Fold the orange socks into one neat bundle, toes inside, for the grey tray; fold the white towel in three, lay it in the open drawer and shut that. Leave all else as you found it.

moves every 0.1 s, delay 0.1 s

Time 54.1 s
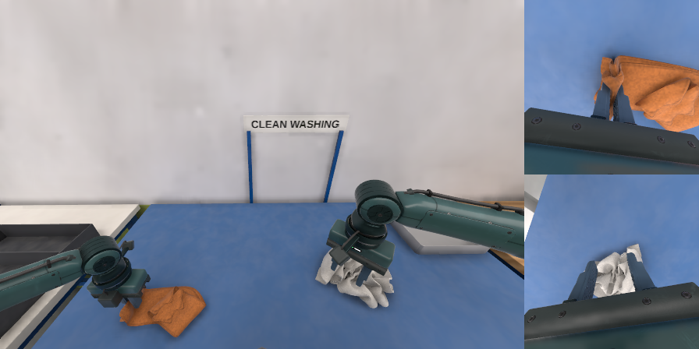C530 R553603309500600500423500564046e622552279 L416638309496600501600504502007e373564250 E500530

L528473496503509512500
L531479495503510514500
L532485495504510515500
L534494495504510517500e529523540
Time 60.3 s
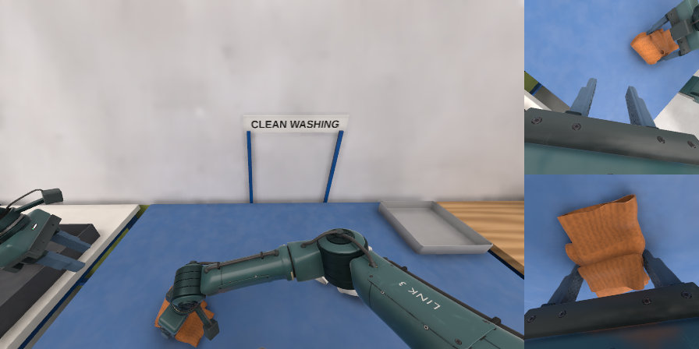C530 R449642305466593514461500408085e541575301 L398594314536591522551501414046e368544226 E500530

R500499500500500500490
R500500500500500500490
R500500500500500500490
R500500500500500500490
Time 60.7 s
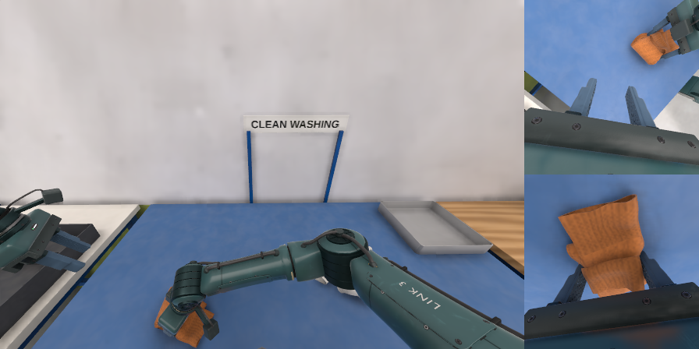C530 R449641305466593514461500408071e541575301 L398594314536591522551501414046e368544226 E500530

R500499500500500500490
R500499500500500500490
R500500500500500500490
R500500500500500500490
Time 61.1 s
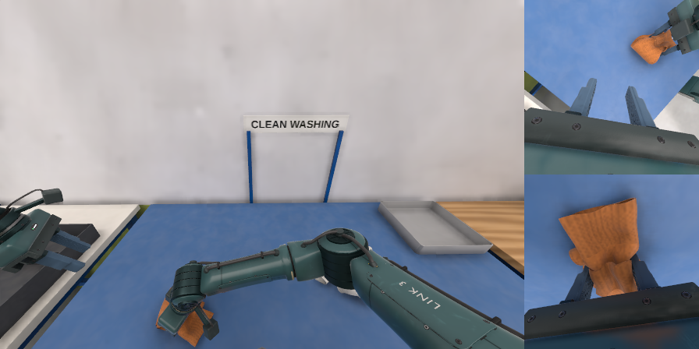C530 R449641305466593514461500408047e541574301 L398594314536591522551501414046e368544226 E500530

R500500500500500500490
R500500500500500500490
R500500500500500500490
R500500500500500500490
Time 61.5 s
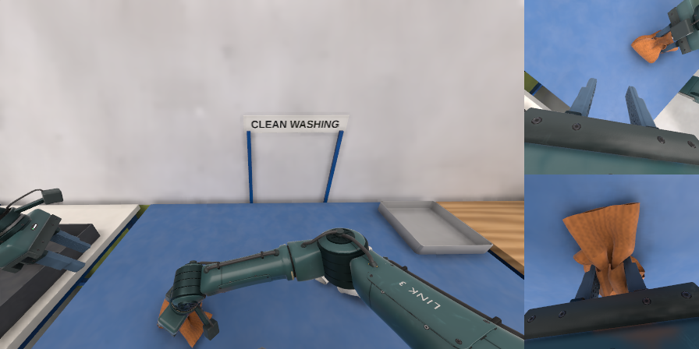C530 R449641305466593514461500408028e541574301 L398594314536591522551501414046e368544226 E500530

R500500500500500500490
hold
R501501500500500500494
R502498501500501500500
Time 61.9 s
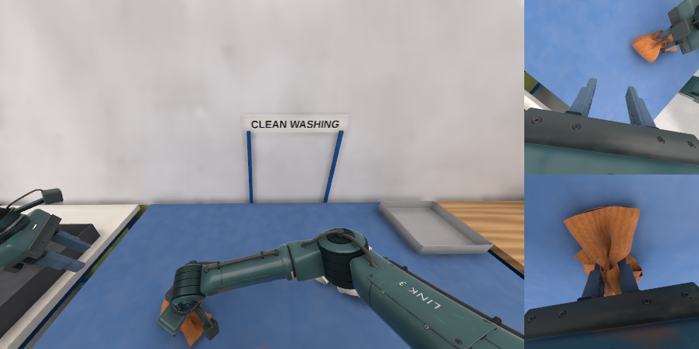C530 R449641305466593514461500408020e541574301 L398594314536591522551501414046e368544226 E500530

R504492502500502500500
R507483503500503499500
R512471504500506499500
R519463506499508498500
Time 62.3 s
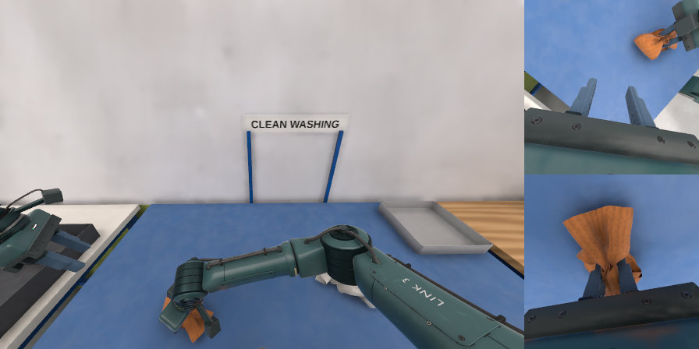C530 R452635305467593516457500410019e544570303 L398594314536591522551501414046e369544226 E500530

R525462508499509498500
R533465511500512498500
R544472514500515498500
R553476518500518497500
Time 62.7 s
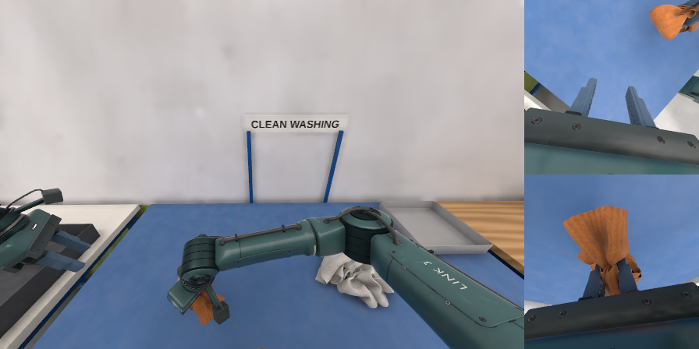C530 R462621309471594520445501416018e552564307 L398594314536591522551501414046e369544226 E500530

R558478520501519497500
R560480520501519497500
R560480519501520497500
R561480520501520497500 L500500500499500500500
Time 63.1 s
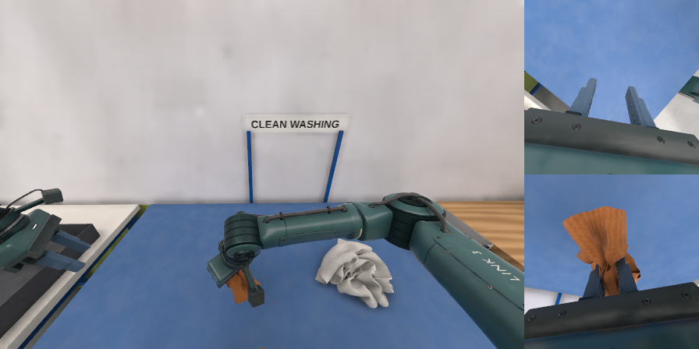C530 R486611317480594528425504434018e572558308 L398594314536591522551501414046e368544226 E500530

R561481520501520497500 L502500501499499500500
R561484520501519498500 L507500502498497500500
R562489521503519499500 L514501504495492499500
R561493521504518500500 L521502506492488499500
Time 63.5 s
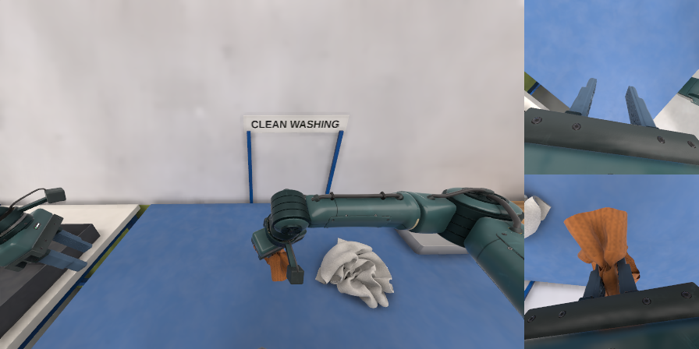C530 R517602327494594534408508462018e598551300 L400594314536591521555498416046e368544229 E500530

R562496520505518500508 L527502507490486499500
R563498520506518500500 L529502507490484498500
R563499520506517500500 L530502508489484498500
R563498521506517500500 L530502508489484499500
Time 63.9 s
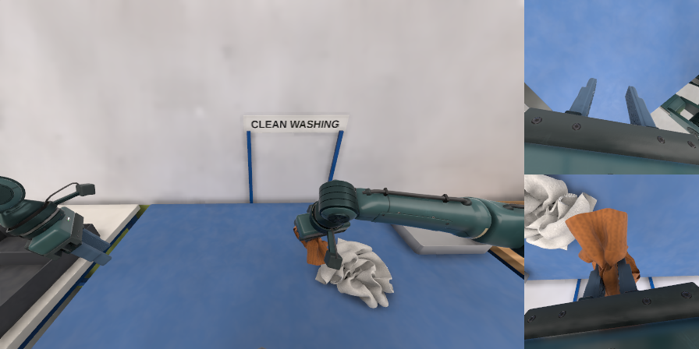C530 R541600335502591541401509486018e611551290 L410595317534593516570487429046e368545236 E500530

R562498521505518500500 L530502508489484499500
R563498521505518501500 L531502508489483498500e505499529
R563498521506517501500 L530502509489483498500e506498528
R563499520507517501500 L530502508490483498500e507499528
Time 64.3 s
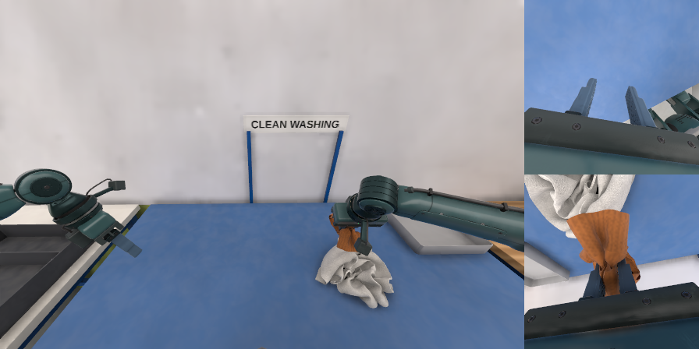C530 R573600345514587547402507517018e626550273 L426596321533594508585473456046e371545253 E500530

R561501519507516501500 L531503507490484499500e509500528
R560503519507515501500 L533502506490484499487e511499529
R560507518508514501500 L535503505491483499500
R560510517508513502500 L537504505491483500500
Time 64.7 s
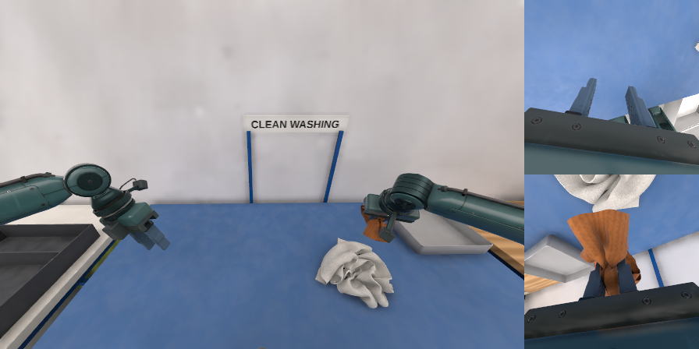C530 R600600354525582551409502540018e631550264 L440597324534594502593467483039e376545265 E500530

R558510517509513503500 L538504504491484500500
R559510517509513503500 L538504504491483500500
R559511516509512502500e502501495 L537504504491483500500
R559511517509512502500e500500500 L537504504491484500500
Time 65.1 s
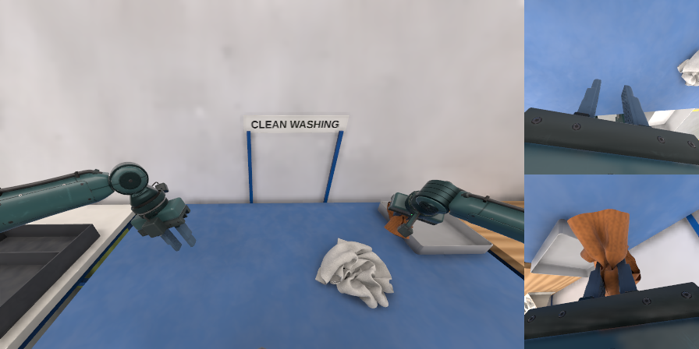C530 R626605361532577556418492557018e632551260 L457599326534594497593466512033e384546278 E500530

R558511517509513502500e497505506 L537503504491484500500e522498526
R557511517509513502500 L537503504491483500500e523496526
R555511516509512502500 L536504504492484500500
R548509515508510502500 L532504504493486500500
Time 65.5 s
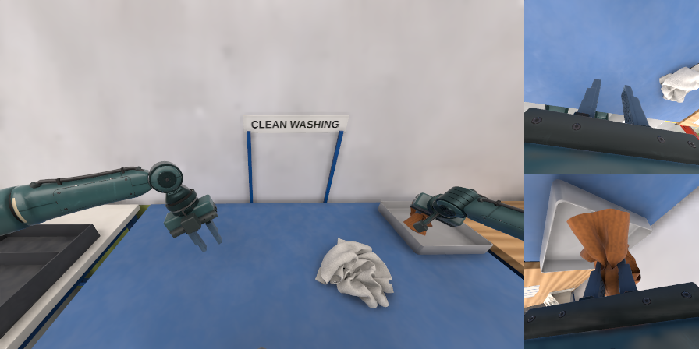C530 R653610368541570559431481570018e630554264 L474600328535593493587470539033e394545290 E500530

R534506511506507502500 L522503502494490500500
R520504507504505501500 L513501501497494499500
R508501503 L506500500499497499500
hold
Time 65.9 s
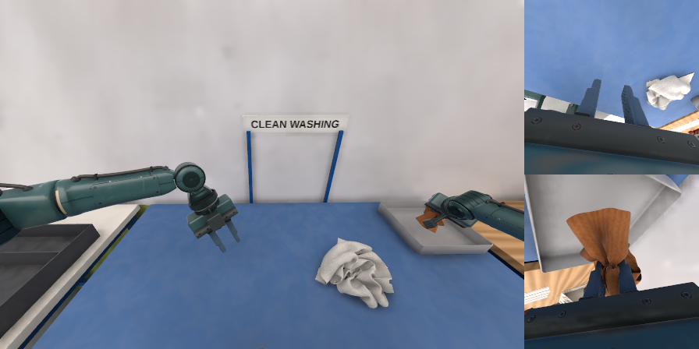C530 R666612372545567560439474575018e628557268 L483601329537593491581473553033e399546293 E500530

hold
hold
hold
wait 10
R501507501499501501500
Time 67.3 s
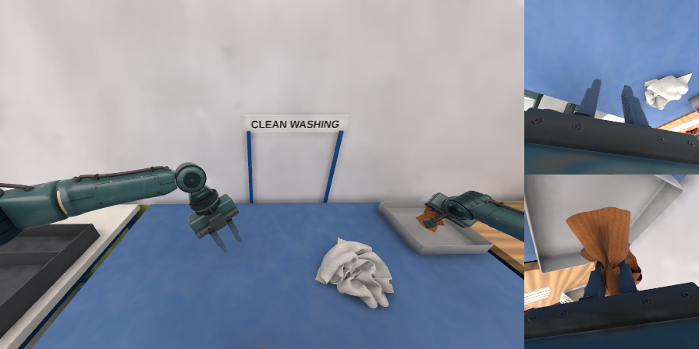C530 R666612372545567560439474575018e628557268 L483601329537592491580473553033e399546293 E500530

R502515503498501501500
R503525504497500502500
R504534505497500503500
R504536505497500502500
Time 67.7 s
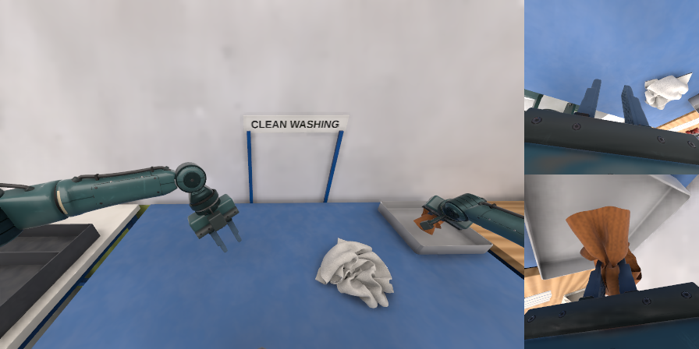C530 R667619374544569557440475576018e625559272 L483601329537592491580473553033e399546293 E500530

R503533503498500501500
R502526501499500501500
R501519500499500500540 L500500500
R500510500500500500540
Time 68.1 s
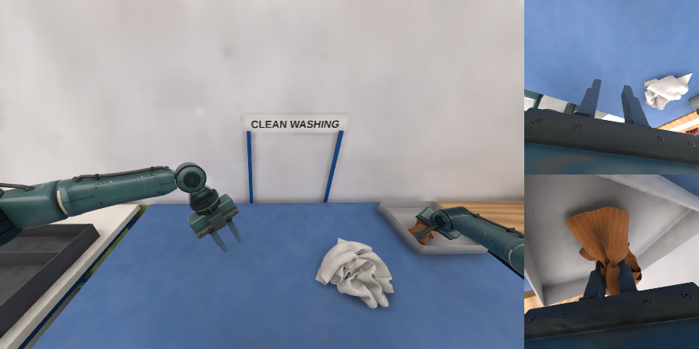C530 R668633375542572555440476576018e617567280 L483601329537593491580473553033e399546293 E500530

R500503501500500500540
R500500500500500500540
R500500500500500500540
R501500500500501500540
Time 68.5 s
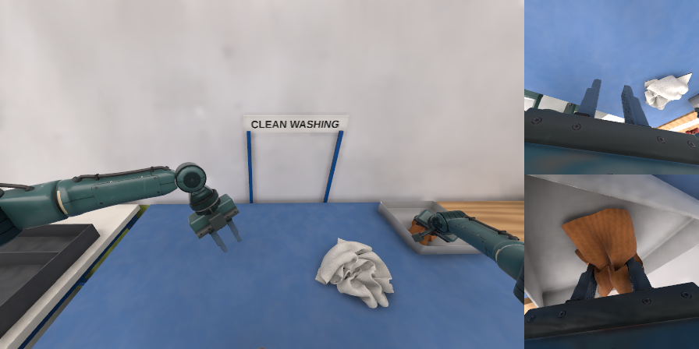C530 R668635375542572555440476576046e615569282 L483602329537592491580473553033e399546293 E500530

R500500500500500500540
hold
hold
hold
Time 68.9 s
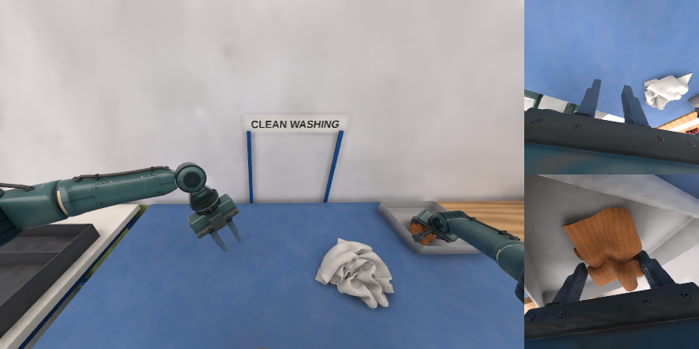C530 R669635375542572555440476576086e615569282 L483602329537592491580473553033e399546293 E500530

hold
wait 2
R500499500
hold
R500498500
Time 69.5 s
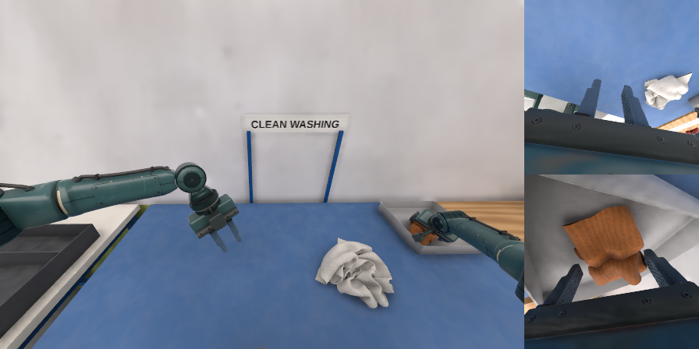C530 R669635375542572555440476576095e615569282 L483602329537592491580473553033e399546293 E500530

hold
R500499500
hold
hold
R497493497 L504501500499499500500
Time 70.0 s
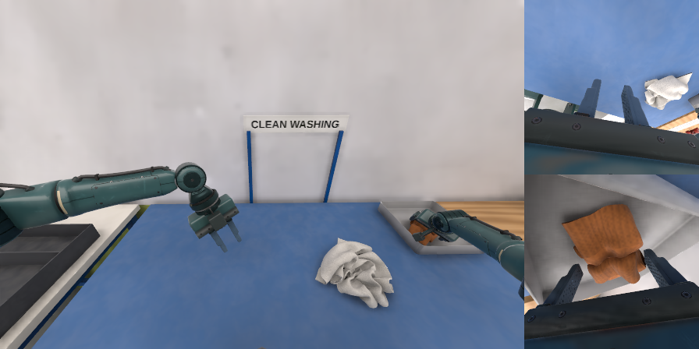C530 R669635375542572555440476576095e615569281 L483602329537592491580473553033e399546293 E500530

R494485493 L509503501499498500500
R491475487e527476474 L516505501498495500500
R486467483500501501500 L522507500497493500500
R480466482500505504500 L526508500496493500500
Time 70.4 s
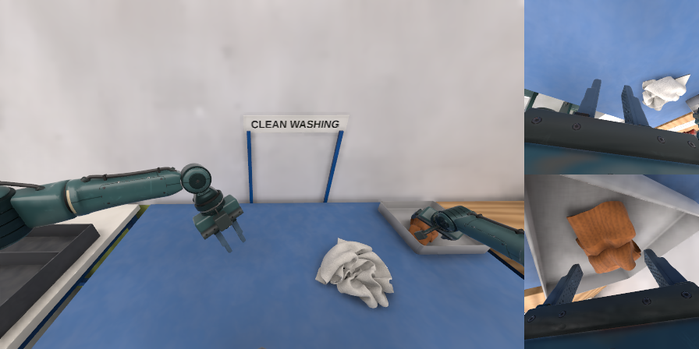C530 R665626371542572555440476576095e626560271 L488603329537592491577474558033e404547297 E500530

R472467485500510508460 L529507501496492500500
R461474491500519515460 L532504502496491501500
R451480495500528522460 L533502502496491501500e527499513
R444485498500532526460 L534502502495491500500e528498512
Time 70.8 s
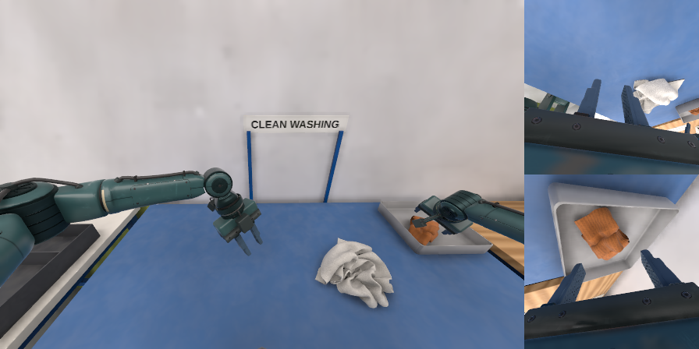C530 R651614365540579547463467587077e629554267 L502606330538592489570479569033e415548303 E500530

R440486499500535527500 L535502502495491500500
R440489498499535526500e487497523 L535503501495491500500
R441494498498534524500e486498521 L535505501496491500500
R442504499497533520500e483503523 L534511501495490500500
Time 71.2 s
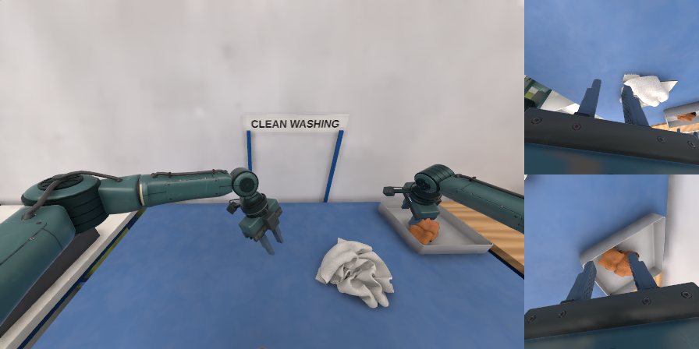C530 R626608364526592529525465590042e624553276 L517607330540591487559486579033e429548307 E500530

R444514499495532516500 L533516501495490500500
R445519498493531514500 L533519501495489500500
R446521498493531513500 L532519502495489500500
R448521498493530512500 L531519501494490500500
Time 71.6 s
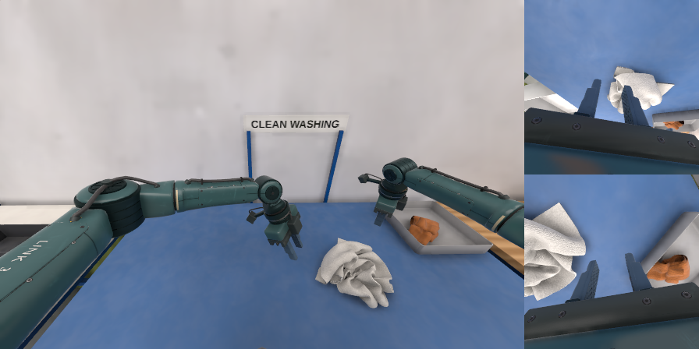C530 R601614363513598512571482568042e614558286 L532614331541590486546493589033e443554308 E500530

R451519498494527511500 L529517501495491500500
R462515499496521508500 L523513501497493500500
R477509499497513505500 L514508501498495500500
R488505499498507503500 L507504500
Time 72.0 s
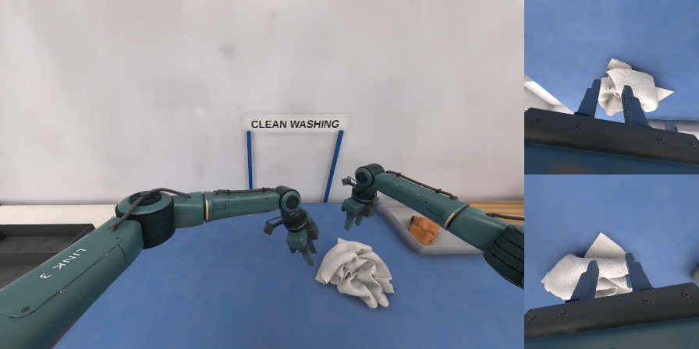C530 R582621363502600501592498539042e606563292 L543621331543589485535499594033e453558307 E500530

hold
hold
hold
hold
R500507502 L498508505
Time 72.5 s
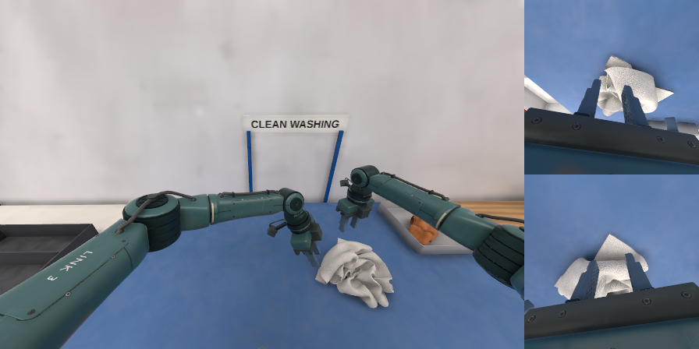C530 R581622362500600500594500535042e606563292 L545621331543589485533500594033e454559307 E500530

R500516504501499500500e495503504 L496517509
R501524505 L497525510500499501500
R501527505 L500528510
R500527503 L506527504e516513494
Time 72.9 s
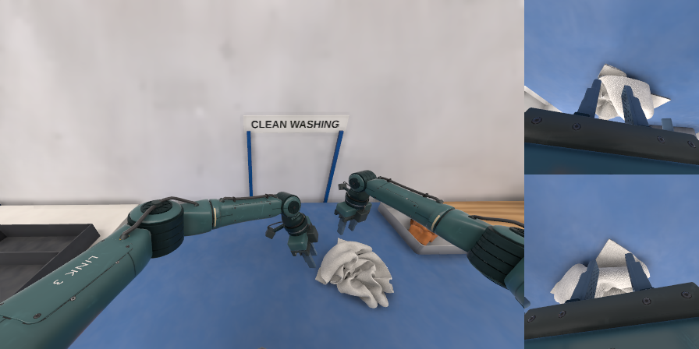C530 R581630364500600500593500536042e603566293 L543630335542589485533500595033e457565306 E500530

R500524501 L510524499e517511494
R501518498 L512518497e516509494
R501513497 L511513496
R502507496 L512506496
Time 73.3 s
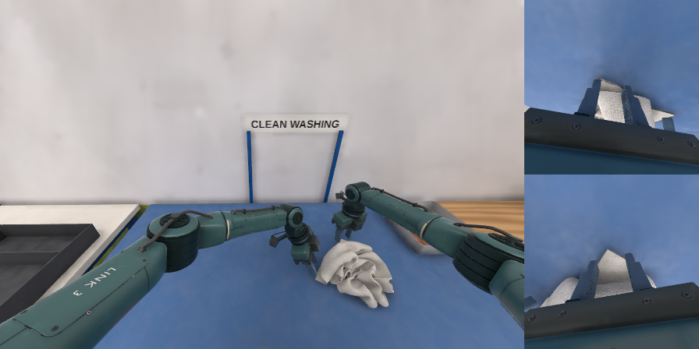C530 R581639364500600500593500536042e601569293 L547639335542589485533500594033e463568303 E500530

R502503494 L511503496
R502501495 L510501497
R501500497 L507501498
R501500498
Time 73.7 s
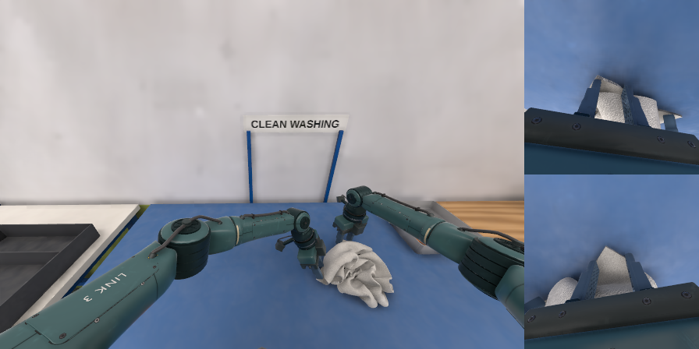C530 R582641362500600501593500536042e603570292 L552640333542589485533500595033e469569301 E500530

L501500500
R500500500
hold
hold
R500501500 L500501500
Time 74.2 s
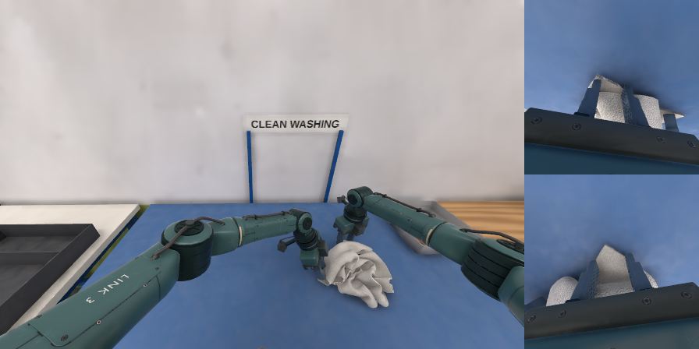C530 R582641362500600501593500536042e603570291 L553641333542589485533500595033e469569301 E500530

R500503500 L501502500
R500504500 L502504499
R500504500 L503504499
R500505500 L502504499
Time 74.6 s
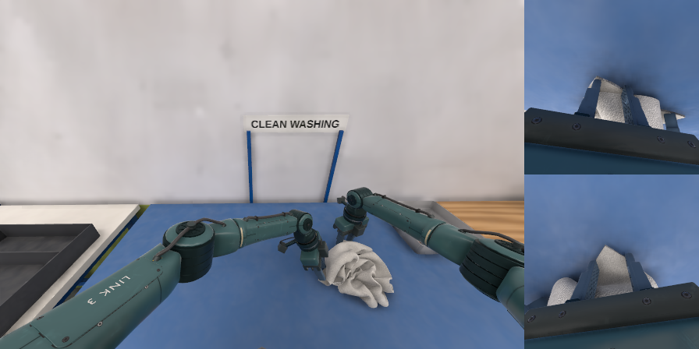C530 R582642362500600501593500536042e603571291 L553642333542589485533500595033e470570301 E500530

R500505500 L502505499
R500505500
hold
R500505500500500500492 L500505500500500500494
R500505499 L501505499
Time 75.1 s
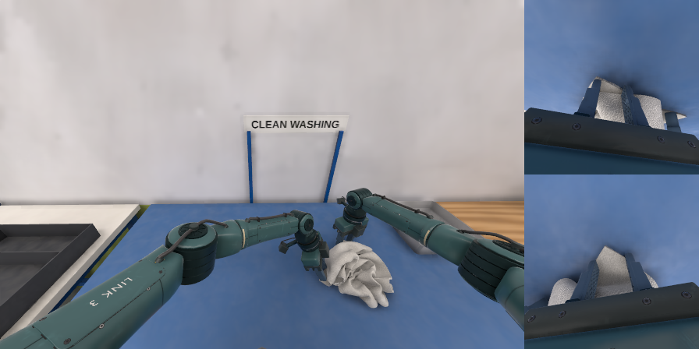C530 R582642362500600501593500536042e603571292 L554642333543589485533500595033e471570301 E500530

R501505498500500500490 L501505499500500500490
R502506498499500500495
R502506498499500500490 L501506501500500500495
R502505497
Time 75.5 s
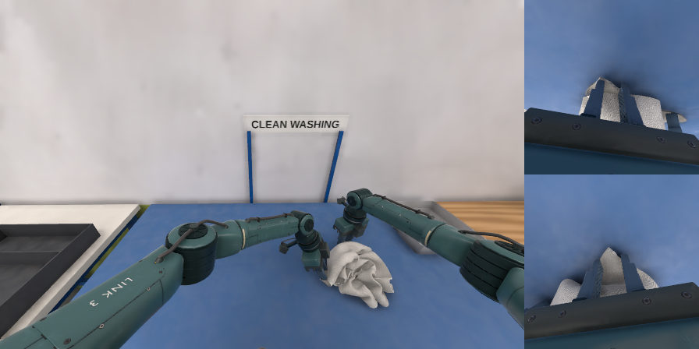C530 R582642362500600501593500536029e603571292 L554642333543589485533500594023e471570301 E500530

R502505497500500500495 L500505501500500501495
R502506497
R502506498499500500494 L500505501501500500495
R502506497
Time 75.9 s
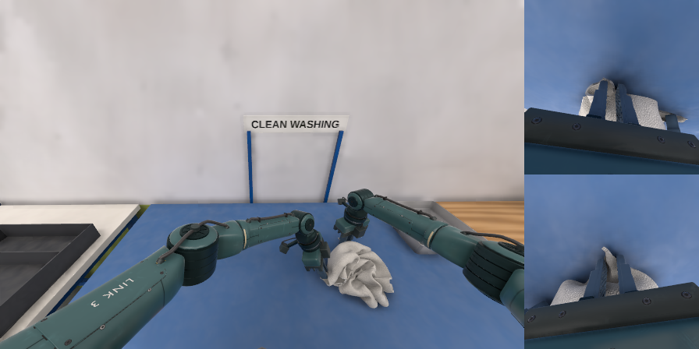C530 R582642361500600501593500536013e604571291 L555642332543589484533501594010e472571300 E500530

R501506497499500500496 L501506501500499501497
hold
R501506497 L500505500
R502506497 L500505500
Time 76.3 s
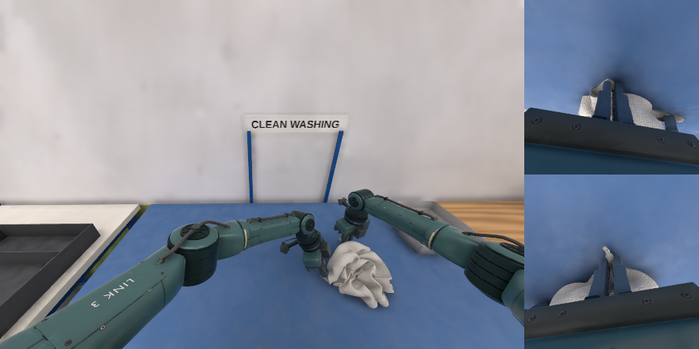C530 R583642361500600501593500536008e605571291 L555642333543589485532501595005e472571300 E500530

R502506497
L500505500500500500490
hold
hold
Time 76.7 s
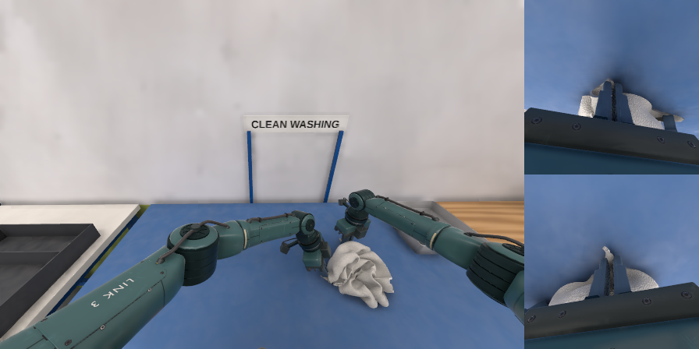C530 R583642360499600501593500536007e605571290 L555642332543589485532500595003e472571300 E500530

R500498497500499499500 L497498500502502501500
R499488496501498499500 L494488500504504502500
R497472495503497500500 L490472500507506503500
R495458494504496500500 L486458500509508503500
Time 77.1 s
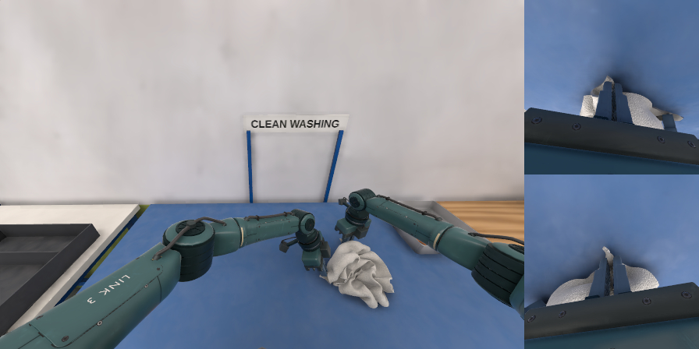C530 R582638359500600502593499538007e608569288 L553638332541590487536497593003e466566303 E500530

R494451494504496500500 L483452500511510504500e476461514
R493449494504495500500 L483450500511511504500e479458511
R494449493504495500500 L483449500510512505500e483459507
R494449493505495500500 L483449500510512505500
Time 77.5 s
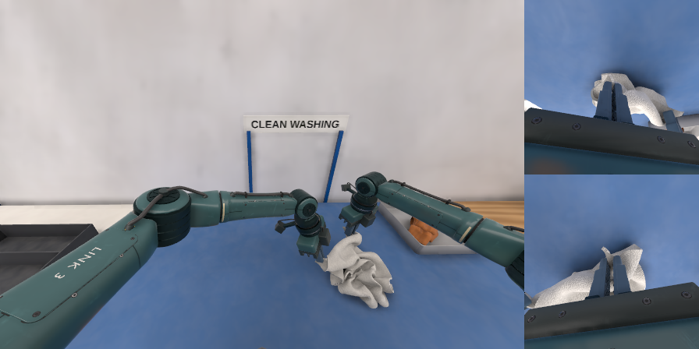C530 R579617356500600509590496544007e615561284 L546616332534594497550484585003e457548308 E500530

R494449493505495499500 L483450501510511505500
R494449493504495499500e507478497 L483449501510511505500
R494450492504495500500e505480498 L483450501510511506500
R494449492504496499500e504482498 L483449502510512507500
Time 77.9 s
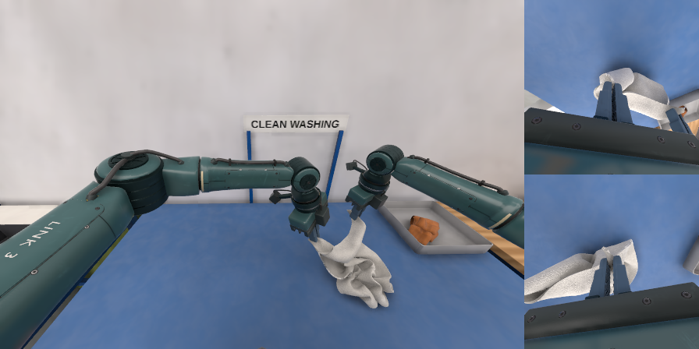C530 R577597353500599516586492550007e618554283 L539597332528596506563477574003e451537308 E500530

R493449492504495499500 L484449502509512507500
R493450492504495499500 L484451502509511507500
R493449492505495499500 L484450503509511507500e494468490
R494449492505495499500 L484449503509511507500e495468489
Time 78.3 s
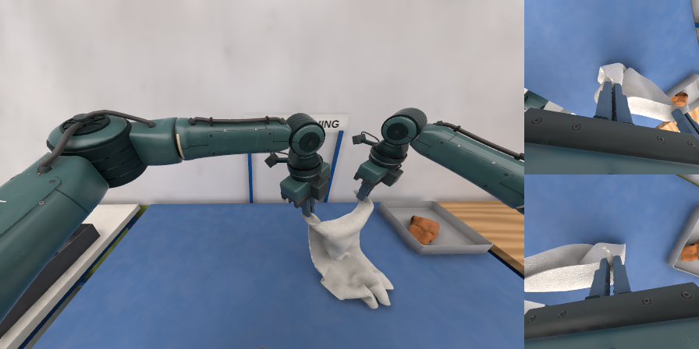C530 R574574349500597523583487555007e619547283 L532574333520597516578474558003e448522306 E500530

R493450491504496499500e497475502 L484449503508511508500e496472488
R492449491504496498500e498466498 L484449503508511509500e499474488
R493448491505495498500e498460495 L484450503508511509500e499475487
R493448490505495498500e497459492 L485450503508511508500e499475486
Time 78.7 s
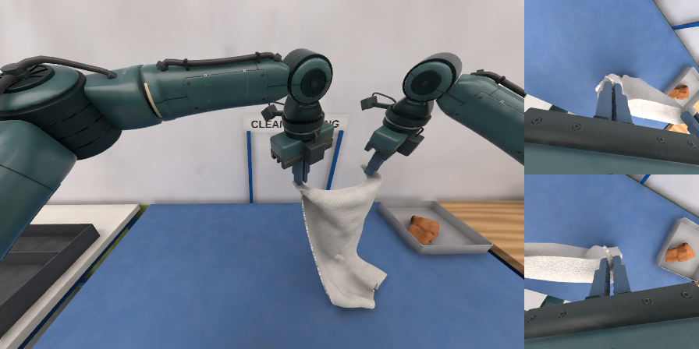C530 R571551345500595530578481559007e618535283 L525551334512596526589478540003e446509300 E500530

R493449490505495498500e495459490 L485449504508511509500e501476485
R493450490504496499500e493463490 L484450504508511510500e503478485
R493452490504496499500e491465489 L486452504507511509500e505480485
R493455491504496498500e490466487 L487456504506510509500e506482485
